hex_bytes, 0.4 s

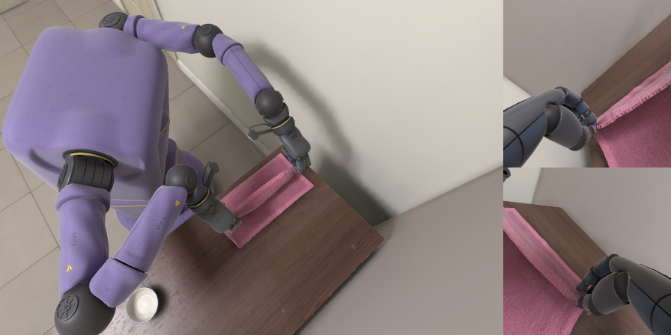R -89 708 146, 1 100 -1, 73 -2 -69, 0, tips 17 30 106, 26 46 107, 7 46 107. L 106 708 312, 16 97 -18, -65 25 72, 0, tips 17 -34 104, 26 -49 106, 7 -49 106. Camera 776, -3 92 40, 100 4 0

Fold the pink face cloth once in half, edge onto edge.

7E191D98785080B798FFF8008008008008008008008008008027479CA9457FA7FEFFF800800800800800800800800800
